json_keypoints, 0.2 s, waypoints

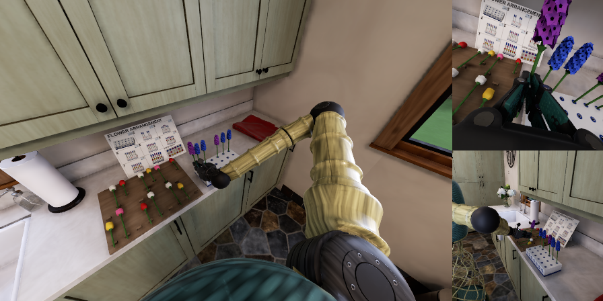R 704 -221 173, 91 12 -39, 13 -99 0, 5. Base. Camera 123 -46 770, 65 -41 -64, -53 -85 0
{"arm": {"points": [594.4, -235.6, 219.3, 702.4, -208.6, 172.9, 705.7, -233.2, 172.8]}, "base": [0.0, 0.0, 0.000]}

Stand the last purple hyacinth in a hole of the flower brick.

{"arm": {"points": [599.9, -289.8, 209.7, 712.2, -264.6, 174.5, 714.9, -284.6, 174.5]}, "base": [-0.1, 0.0, 0.000]}
